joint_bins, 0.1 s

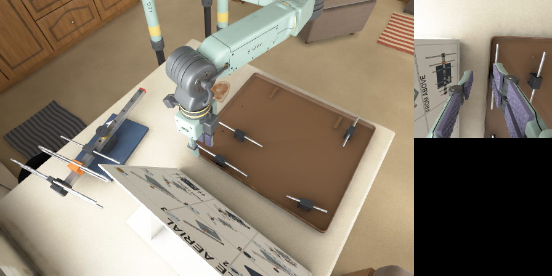R joints -41 96 86 106 83 92 74, 704 -102 106, 0 0 -100, -65 76 0, 32. Torso joints 616. Base. Camera 1043 -150 671, -53 10 -84, 26 97 -4

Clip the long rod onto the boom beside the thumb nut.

123 124 128 126 132 129 134 67 129 128 128 128
